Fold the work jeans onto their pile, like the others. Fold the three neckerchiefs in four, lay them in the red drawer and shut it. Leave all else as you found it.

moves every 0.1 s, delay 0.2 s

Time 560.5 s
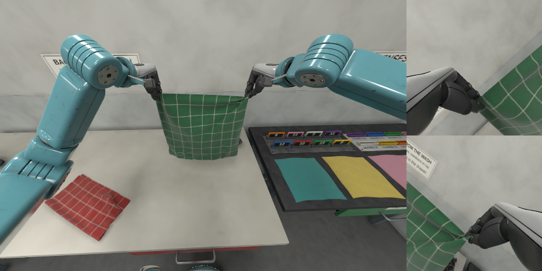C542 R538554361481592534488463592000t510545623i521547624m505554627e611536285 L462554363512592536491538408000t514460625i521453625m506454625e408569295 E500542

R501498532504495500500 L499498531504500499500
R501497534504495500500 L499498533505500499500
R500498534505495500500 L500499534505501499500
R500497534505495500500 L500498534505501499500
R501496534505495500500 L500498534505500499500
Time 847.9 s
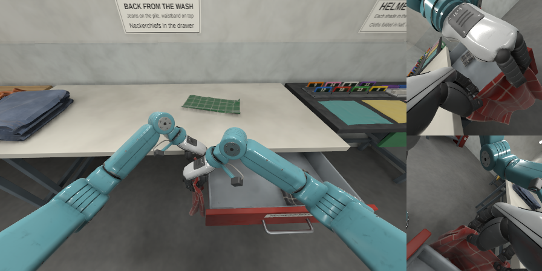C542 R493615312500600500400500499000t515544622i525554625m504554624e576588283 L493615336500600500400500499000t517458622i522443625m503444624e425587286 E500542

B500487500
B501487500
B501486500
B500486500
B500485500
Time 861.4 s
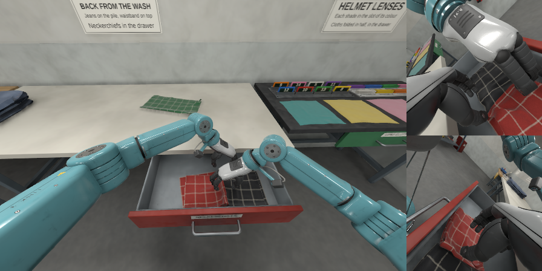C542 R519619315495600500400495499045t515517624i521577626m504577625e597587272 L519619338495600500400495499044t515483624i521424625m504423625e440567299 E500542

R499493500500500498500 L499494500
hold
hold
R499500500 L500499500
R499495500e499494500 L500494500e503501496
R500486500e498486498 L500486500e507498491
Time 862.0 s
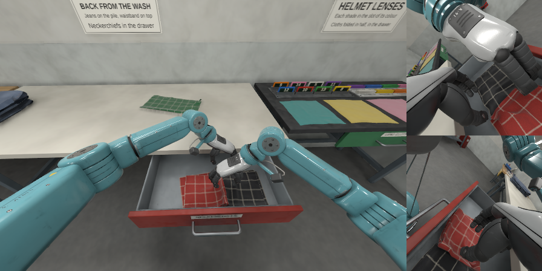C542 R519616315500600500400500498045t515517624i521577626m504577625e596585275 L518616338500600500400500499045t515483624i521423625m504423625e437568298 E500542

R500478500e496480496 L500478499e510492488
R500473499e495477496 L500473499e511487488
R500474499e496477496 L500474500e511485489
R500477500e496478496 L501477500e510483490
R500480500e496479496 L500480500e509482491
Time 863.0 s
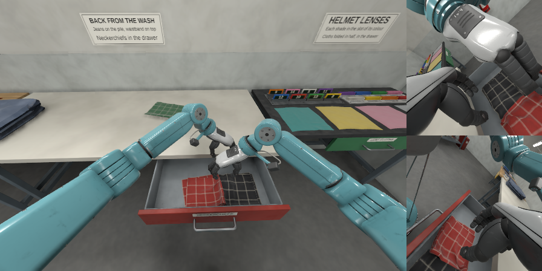C542 R519615323499600500400499498046t515517624i521577625m504577625e593584279 L518614346500600500400500499045t515483624i521423625m504423625e448573297 E500542

hold
hold
L500498500500500500500
hold
B501501499
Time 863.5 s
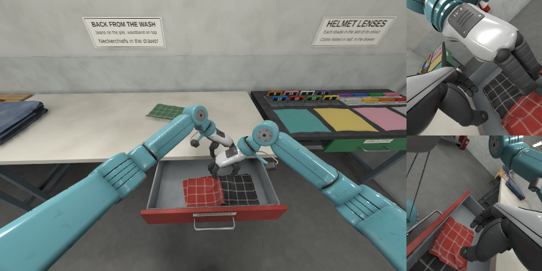C542 R519617324499600500400499498046t515517624i521577625m504577625e592586279 L518617347500600500400500499045t515483624i521423625m504423625e449575296 E500542

B503507497
B507516494
B511525491
B515533488
B518540485
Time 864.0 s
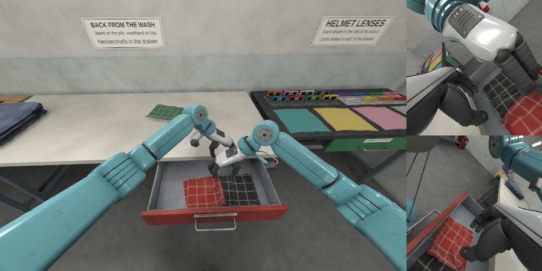C542 R519617324499600500400499498046t515517624i521577626m504577625e592586280 L518616347499600500400499499045t515483624i521423625m504423625e448575297 E500542

B521546482
B524551480
B526556478
B528559477
B529561476
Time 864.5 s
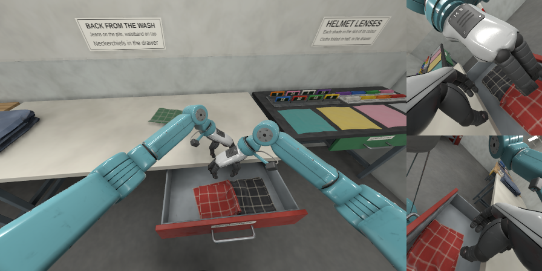C542 R519616324499600500400499498046t515517624i521577626m504577625e592586280 L518616347499600500400499499045t515483624i521423625m504423625e449575297 E500542

B529562476
B529562476
B528560476
B527557477
B525553479
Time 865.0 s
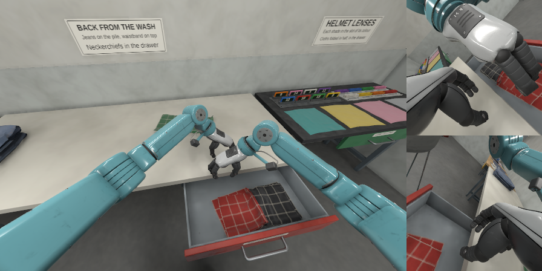C542 R519617324499600500400499498046t515517624i521577626m504577625e592586280 L518616347499600500400499499045t515483624i521423625m504423625e449575297 E500542

B523548481
B520542484
B516536486
L501500500 B512528489
B509520492
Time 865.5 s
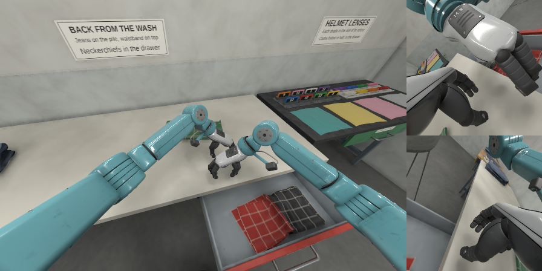C542 R519617324499600500400499498046t515517624i521577625m504577625e591586280 L519617347500600499400500499045t515483624i521423625m504423625e448575297 E500542

B505511496
hold
hold
B500500500
B505504497
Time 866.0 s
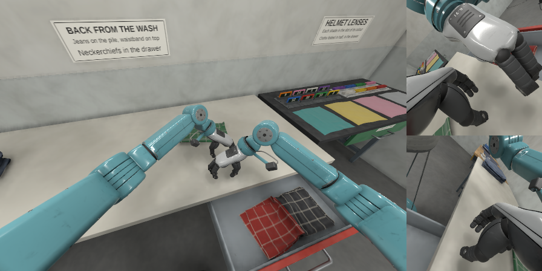C542 R519617324500600500400500498046t515517624i521577626m504577625e592586279 L519617347500600499400500499045t515483624i521423625m504423625e449575296 E500542

B515509490
B527515482
B537521475
B546526470
B551529467
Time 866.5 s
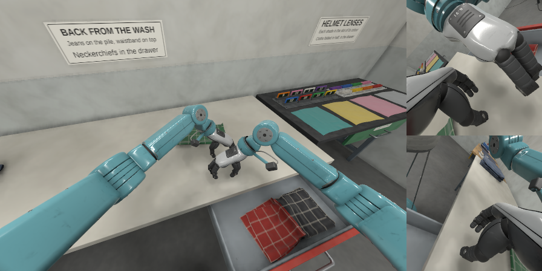C542 R519616324499600500400499498046t515517624i521577626m504577625e592586280 L518616348499600500400499499045t515483624i521423625m504423625e449575297 E500542

B554530465
B553529465
B550527467
B543524471
B534519477
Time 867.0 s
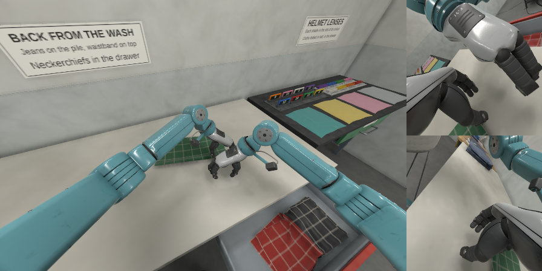C542 R519617324499600500400499498046t515517624i521577626m504577625e592586281 L518617347500600499400500499045t515483624i521423625m504423625e449575300 E500542

B524514484
B512507492
hold
hold
R494500503500499500500t500499500i500501500m500501500 L492499503500499500500t501502500i500499500m500499500 B500500500
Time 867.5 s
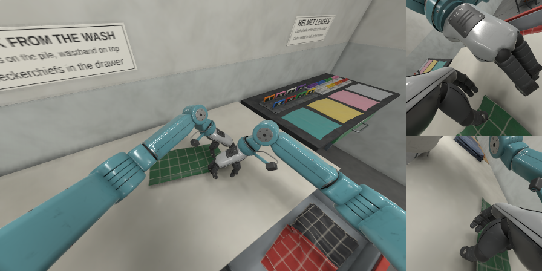C542 R519617324499600500400499498046t515517624i521577625m504577625e592586279 L519617347500600499400500499045t515483624i521423625m504423625e449575296 E500542

R485501509500497500500t500497500i500503500m500502500 L482501509500497500500t501503500i500498500m500497500e484497503
R477500513500495500500 L473501513500495500500e477497504
R474500513500494500500m500502500 L469500513500494500500t500503500i500497500
R473500513501494500500t500498500i500502500m500502500 L468500514500494500500m500498500
R472501515501494500500t500498500i500502500m500502500 L467501515500494500500t500502500i500497500m500498500
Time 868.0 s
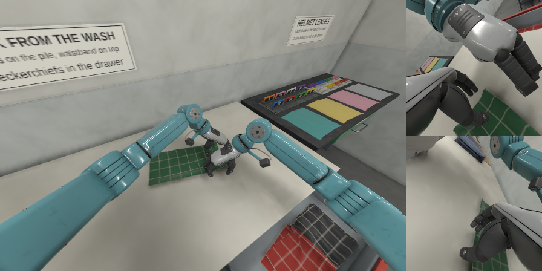C542 R512617327499600499400499493050t515514624i521579625m504579625e584585285 L511616351499600500400499494050t515485624i521421625m504420625e441574298 E500542

R472501515500494500500m500502500 L467502515500494500500
R472502515500494500500t501498500i500502500m500502500 L467503514500494500500t500502500m500498500
R472505514501494500500 L467505514500494500500m500499500
R473508514501495500500 L468507515500494500500i500499500m500499500
R475509514501495500500t500499500m500501500 L471509514501494500500t500501500
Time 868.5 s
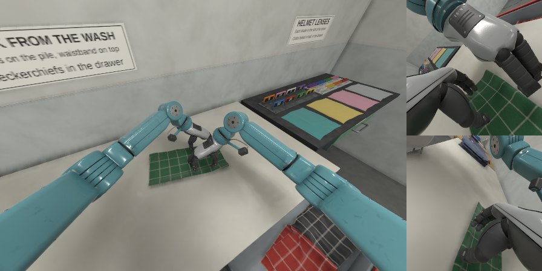C542 R498618335499600499402499482055t515512624i521582625m504582625e567580293 L493617359500600499402500483055t515488624i521418625m504418625e432575297 E500542

R478509512501495500500t500499500i500501500 L474510512501495500500t500501500m500499500
R482508509501496500500 L479509509500496500500
R487506507 L484507507500497500500
R493503504500499500500e491492503 L491503504
Re498495502 L497501501
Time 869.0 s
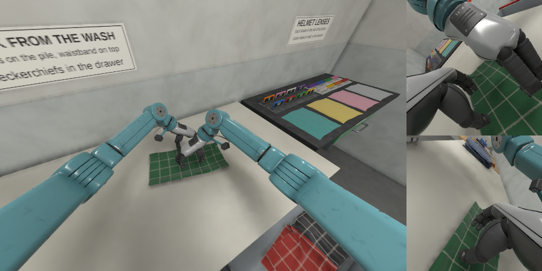C542 R487622341500600500403500474057t515511624i521583625m504583625e553576296 L481622365500600500403500474057t515489624i521417625m504417625e428575297 E500542

R500500500
hold
hold
R500506500 L500506500
R499512500 L500512499
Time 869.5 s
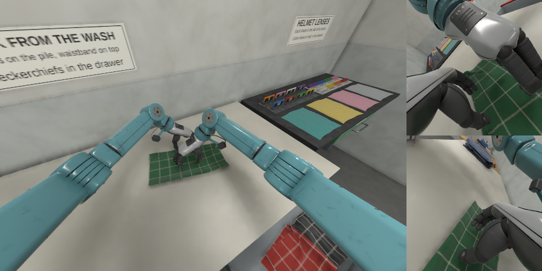C542 R485622342500600500404500473057t515511624i521583625m504583625e551574296 L478622366500600500404500473057t515489624i521417625m504417625e428575297 E500542

R499515499e498500500 L500515499
R499514499501500499500e499498500 L499514499
R500514500e498499500 L499514500
R499513500e496501499 L500513499
R499509500e498501500 L500509500
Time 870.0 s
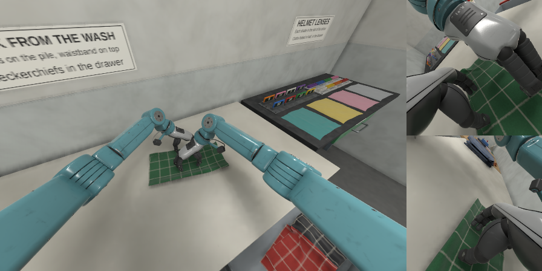C542 R485628342500600500404500473057t515511624i521583625m504583625e550574296 L478628365500600500404500473057t515489624i521417625m504417625e429576296 E500542

L500503500
hold
hold
hold
hold
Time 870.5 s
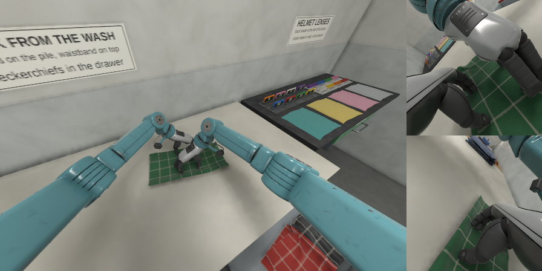C542 R484632342500600501404501473057t515511624i521583625m504583625e549574296 L478632365500600500404500473057t515489624i521417625m504417625e430577296 E500542

hold
R500500501
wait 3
L500501500
R500502500 L500502500
R500503500 L500503500
R500504500 L500504500
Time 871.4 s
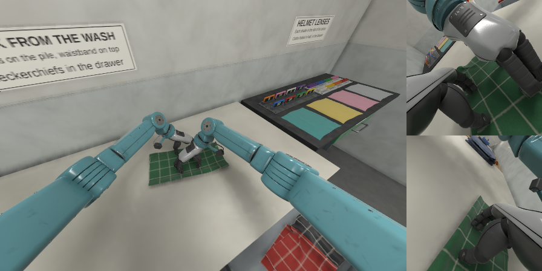C542 R484632342500600501404501473057t515511624i521583625m504583625e549574296 L478632365500600500404500473057t515489624i521417625m504417625e430577296 E500542

R500504500 L500504500
R500504500 L500504500
R500504500
L500504500499500501500i500499500
Lm500499501
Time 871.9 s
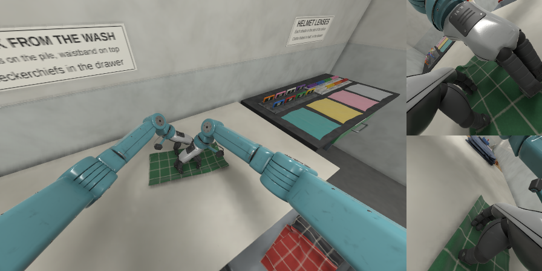C542 R484633343500600501404500473057t515511624i521583625m504583625e548574296 L478633366500600501404501473057t515490624i521418625m504417625e430578296 E500542

Rm501501500 Li500499501
Li500498501
Rm500502501 Lm500498501
Rt500503500i500498500m500499501 Lt500497500i500501500m500501500
Rt500508500i500495500m500498500 Lt500492500i500504500m500502500
Rt501516498i499490499m500495499 Lt501485499i500509499m500505499
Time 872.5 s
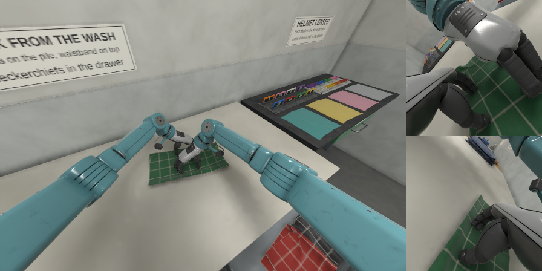C542 R484633343500600501404500473058t515510624i521583625m504583625e548574296 L478633366500600500404500473057t515490624i521417626m504417625e431577296 E500542

Rt501520498i499488499m500493499 Lt501481497i500513498m500507499
Rt501518497i500488498m500492499 L498504499t501483497i500513498m500508499
Rt500509499i500492499m500494500 Lt500491499m500506500
Rt500502500i500496500m500496500 Lt500499500i500503500m500504500
Rt499496501i500500501m500499501 L499503500t500504501i500499501m500501501
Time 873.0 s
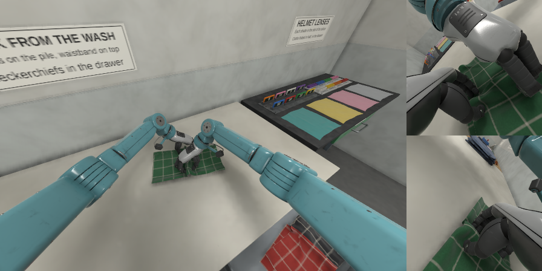C542 R484633342500600501404500473024t516532622i521569624m504573624e548574296 L478633365500600500404500473024t516468622i521432624m504427624e431577296 E500542

R501503500t499490502i500505501m500502501 Lt499510502i500495501m500498501
Rt499487502i500507501m500504501 L499504500t499512502i500493501m500496501
Rt500489502i500508501 Lt499510501i500492501
Rt500490501i501507501m500503501 Lt500509501i500494501m500496501
Rt500492501 Lt500508501i500495501
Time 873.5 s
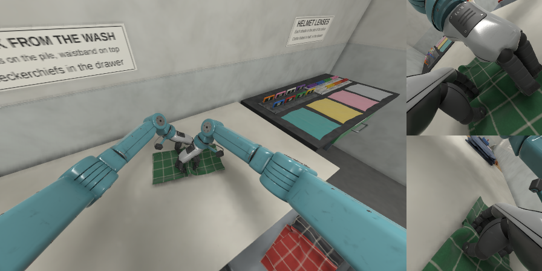C542 R484633343500600501404500473034t515524624i521572625m504574625e548574296 L478633366500600500404500473034t515476624i521428625m504427624e431577296 E500542

Ri501504501m500502501
Rt500501500i500499500m500498500 L498504500t500500501i500500501m500501501
Rt501509499i500496500 Lt501493500i500503500m500501500
Rt501519497i499489498m500495499 Lt501482497i500509498m500505499
Rt502526494i499484497m500493498 Lt502473493i500516496m500509498
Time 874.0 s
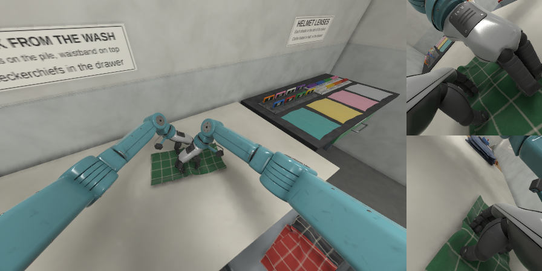C542 R484633343500600501404500473043t515517625i521576625m504575625e548574296 L478633366500600500404500473043t515483625i521425626m504425625e431577296 E500542

Rt502524493i499484496m500491498 Lt502475492i499516496m500509498
Rt501514496m500493499 Lt501485495m500507499
Rt500502500i500497500 L499503499t500499500i500503500
R500502500t499495503i501501501m500499501 Lt499505503i500500501m500501501
R500503500t499493503i501502501 L499503500t499507504i500498502
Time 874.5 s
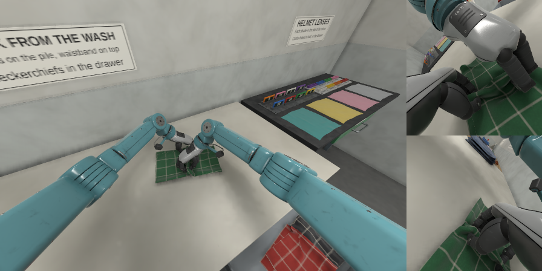C542 R484633342500600501404500473003t517544619i520559622m504564623e548574296 L478633365500600500404500473003t517456618i520441622m504436623e431577296 E500542

R500504500t499493503i500503502 L499504500t499507503m500499502
Rt500495502i500503502m500500502 Lt500505502i501497502m500500502
Rt500495502 Lt500504502
R501505500i500504501m500501501 Lt500503501i500496501
Rt500495501i500504501m500502501 L499505500t500504501i500495501m500498501
R502505500t499492501i500506501m500504501 Lt500507501i500494501m500496501
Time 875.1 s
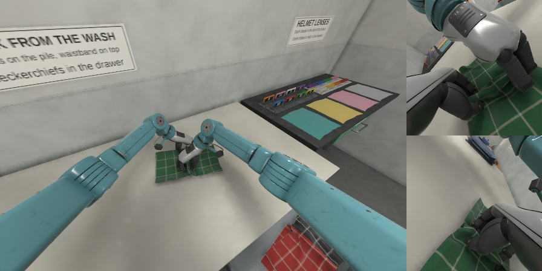C542 R484633343500600501404500473010t516537623i521560624m504562624e547574296 L478633366500600500404500473010t516464623i521441624m504437624e431577296 E500542

Rt499490502i500506502m500505501 L499504500t500509501i500493501m500495501
Rt500491502i501506502 Lt500509501i500494501
R501505500t500492501i501506501m500504501 Lt500508501i501494501m499496501
R501505500t500493501i501506501 Lt500506501i501495502
R501504500t500493501i500506501 Lt500505501i501495502m499497501
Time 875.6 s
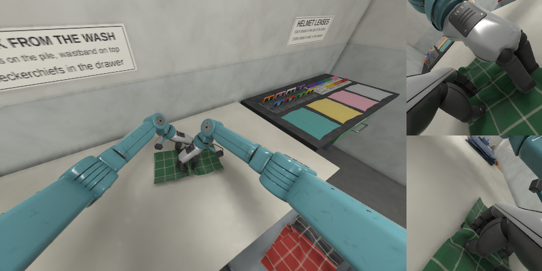C542 R484633343500600501404500473022t515529624i521565625m504567625e547574296 L478633366500600500404500473023t515472624i521435624m504434624e431577296 E500542

Rt500499501i500501501m500498501 Lt500500501i500498501m500501501
Rt501507498i500496499m500498499 Lt500494499i500501500m500501500
Rt502517496i500490497m500495498 L499504499t501482496i499509498m501505499
Rt502522493i499487496m500493497 Lt503473491i499515495m501508497
Rt502519493i499489496m500494498 Lt503476491i499515495m500509497
R501503500t502516493i499489496m500494498 Lt502484493i500511496m500507498
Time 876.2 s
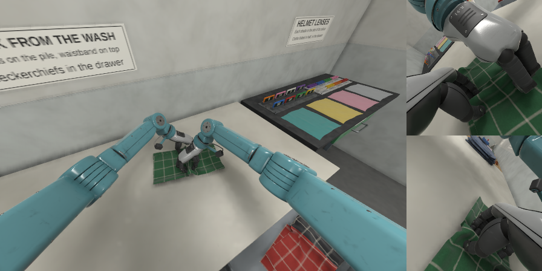C542 R484633343500600501404500473017t516532623i521563624m504565624e547574296 L478633366500600500404500473018t515469623i521436625m504434625e431577296 E500542

L500502500t502487495i500510497
R501504500t502512495i500490497m500496499 L500503501t501488496i500509497m500503500
Rt501511497i500491498m500497500 Lt501492497i500507498m500502500
Rt501508498i500493498 L500504500t500495499i500505499m500501501
Rt501510497i500491498m500496500
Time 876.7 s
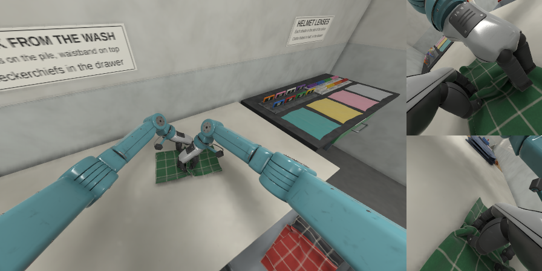C542 R484633343500600501404500473000t516543620i520557623m504559623e547574296 L478633366500600500404500473000t516458621i521443623m504442623e431577296 E500542

Ri500491497 Lt500493498i499506499m500502500
Rt501513495i500489496m500495498 Lt501489496i499508498m500503499
Rt502519491i499485494m500493497 Lt502480491i499514494m500506497
R501504500t502520491 Lt502479490i500515494m500507497
Ri499484494
Rm501493497 L499504500t502478490
Rt502521490m501492497
Ri498483493 Lm501506498
Lt501477489i497516493
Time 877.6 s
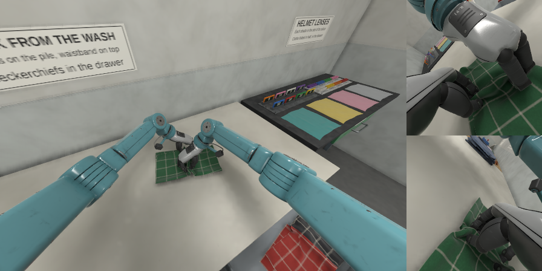C542 R484633343500600501404500473000t517543622i522557625m505558624e547574296 L478633366500600500404500473000t517459622i523444624m504444623e431577296 E500542

Rt502522490m500492497
Lm500507497
hold
Rt502523489i499482492m500491496 Li499517493
hold
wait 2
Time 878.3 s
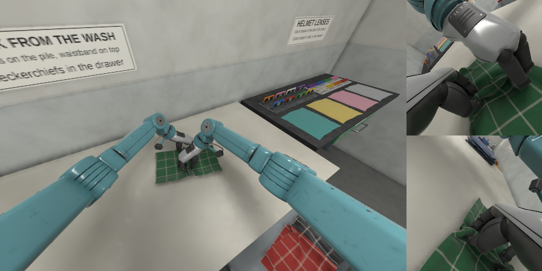C542 R484633343500600501404500473000t517542622i523556625m505557625e547574296 L478633366500600500404500473000t517459622i522444624m504445624e431577296 E500542

hold
R502499500 L499499499
R502493499 L499493499
R501485500i495484493e510493505 L499485500t501476489
R500480500e509489506 L500479500
R500478500 L500477500m500507497
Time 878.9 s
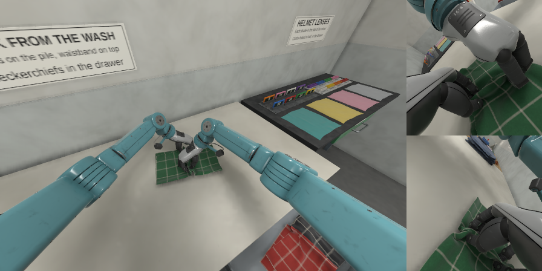C542 R484632342500600500404501473000t516542622i525554624m504556624e548574296 L478632365500600499404499473000t517459622i523444625m504445624e430577296 E500542

R500478499i500483492 L500478501
R500478500t506524489 L500478501i496518492
R500478500 L501478500
R500478500i495486493m500491496 L500478500m501507497
R500479500i494487494 L500478500t503476489
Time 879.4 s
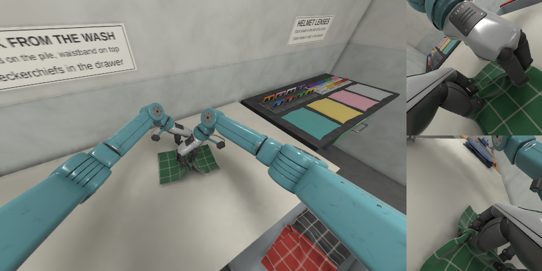C542 R484621342501600501404501473000t514542622i525553624m504556624e553570298 L478621365499600500404499473000t517458623i522444625m504445624e427574297 E500542

R500478500 L500478500
R500478500i497485493 L500478500
R500478500 L500478500
R500478500i499484493 L500478500
R500478500t508524489m501490496 L500478500
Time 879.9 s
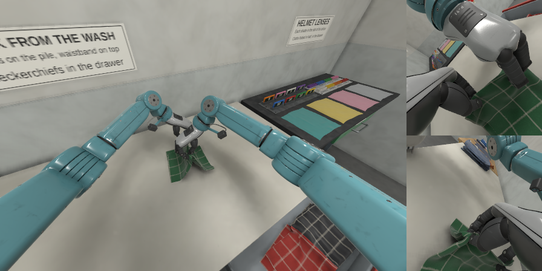C542 R484609342501600501404501473000t511543622i521553624m504556625e554565300 L478609365499600500404499473000t515458623i516443625m504446624e425571298 E500542

R500478500 L500478500
R500478500i502484492 L500479500
R500479500t509525488 L500478500
R500480500e501487503 L500480500
R500482499 L501482500
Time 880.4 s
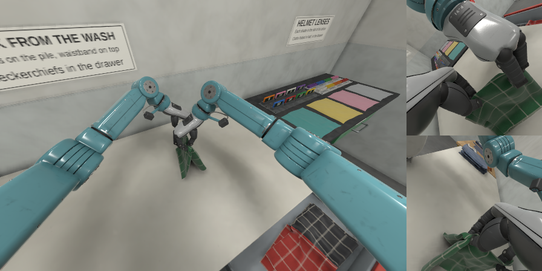C542 R484596342500600501404501473000t509542622i518553624m503556625e555559302 L478596365499600500404499473000t515458623i516443625m504446624e425565300 E500542

R500485500 L500486500
R500489500 L500489500
L500494500
hold
hold
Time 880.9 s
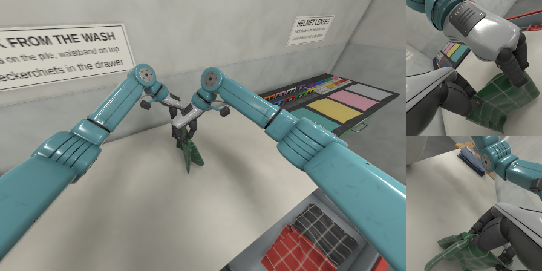C542 R484588342500600501404501473000t509542622i518553624m503556625e555555303 L478588365500600500404499473000t515458623i516443625m504446624e425561301 E500542

R500500500
hold
hold
hold
hold
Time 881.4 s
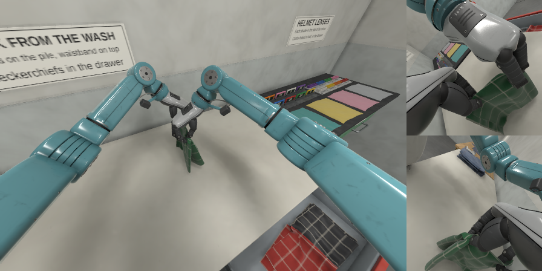C542 R484588342500600501404501473000t509542622i518553624m503556625e555555303 L478588365500600500404499473000t515458623i516443625m504446624e425561301 E500542

hold
hold
hold
hold
hold
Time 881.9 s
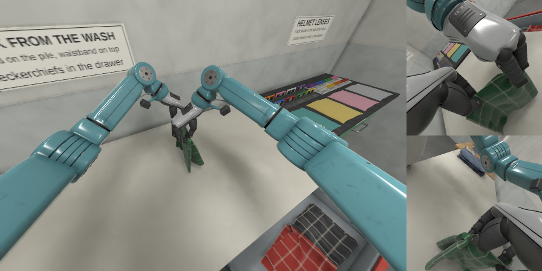C542 R484588342500600501404501473000t509542622i518553624m503556625e555555303 L478588365500600500404499473000t515458623i516443625m504446624e425561301 E500542

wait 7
B496498502
B487494508
B475488515
B463482522
B454477527
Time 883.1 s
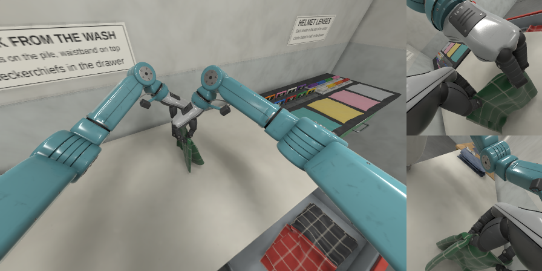C542 R485588342501600500404501473000t509542622i518553624m503556625e555555301 L478589365500600499404499473000t515458623i516443625m504446624e425561298 E500542

B449473530
B446472532
B445472533
B448473531
B454476528
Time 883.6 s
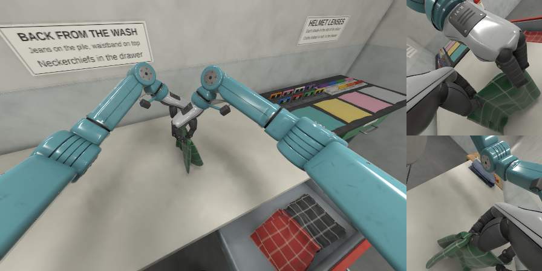C542 R484588342501600500404501473000t509542622i518553624m503556625e555555303 L478588365500600500404499473000t515458623i516443625m504446624e425561301 E500542

B462481523
B471486517
B483492510
B493496505
B496494505
